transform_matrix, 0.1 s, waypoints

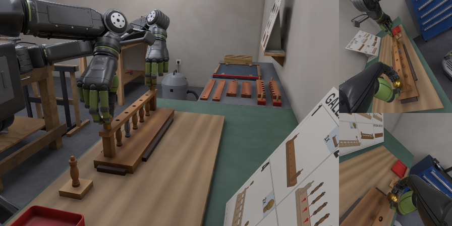R 530 -161 1004, 0 0 -100, -3 -100 0, 18, tips 16 31 124, 23 63 125, 5 64 125, -10 40 64, -21 39 57. L 567 179 1003, 0 0 -100, -13 99 0, 18, tips 15 -32 124, 24 -66 125, 6 -64 125, -10 -40 63, -21 -39 57. Base. Camera 763 -738 1243, -14 92 -36, 99 15 0
right matrix: 1.000 -0.030 0.004 0.530 -0.030 -1.000 0.004 -0.161 0.004 -0.004 -1.000 1.004; gripper: 0.018; thumb: 0.016 0.031 0.124; index: 0.023 0.063 0.125; middle: 0.005 0.064 0.125; ring: -0.010 0.040 0.064; little: -0.021 0.039 0.057
left matrix: -0.992 -0.129 0.000 0.567 -0.129 0.992 -0.003 0.179 0.001 -0.003 -1.000 1.003; gripper: 0.018; thumb: 0.015 -0.032 0.124; index: 0.024 -0.066 0.125; middle: 0.006 -0.064 0.125; ring: -0.010 -0.040 0.063; little: -0.021 -0.039 0.057
base: 0.000 0.000 0.000

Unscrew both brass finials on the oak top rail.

right matrix: 0.804 0.594 0.000 0.529 0.594 -0.804 0.003 -0.161 0.001 -0.002 -1.000 1.006; gripper: 0.003; thumb: 0.017 0.054 0.115; index: 0.022 0.051 0.122; middle: 0.005 0.051 0.120; ring: -0.010 0.040 0.061; little: -0.020 0.040 0.054
left matrix: -0.677 -0.736 0.001 0.567 -0.736 0.677 0.005 0.178 -0.004 0.002 -1.000 1.003; gripper: 0.004; thumb: 0.018 -0.058 0.114; index: 0.022 -0.052 0.121; middle: 0.006 -0.051 0.119; ring: -0.010 -0.040 0.059; little: -0.020 -0.040 0.054
base: 0.000 0.000 -0.001
